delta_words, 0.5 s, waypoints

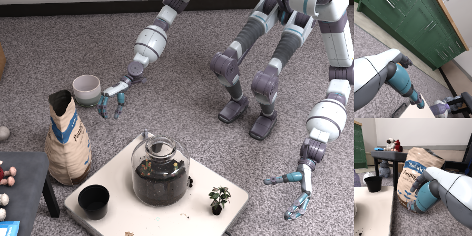R -270 1288 1318, -10 78 -62, -83 -41 -37, 34, tips 21 31 153, 30 85 155, 6 85 155. L 409 1165 787, -90 27 -34, -38 -8 92, 119, tips 21 14 152, 30 -130 154, 6 -130 154. Camera 1526, 3 70 71, 100 -4 0

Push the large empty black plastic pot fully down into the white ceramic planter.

R right 40 down 4 near 192 tipaway 2 ccw 19 tipright 2 close 1t500500500i500500500m500500500 L left 1i500500500m500500500
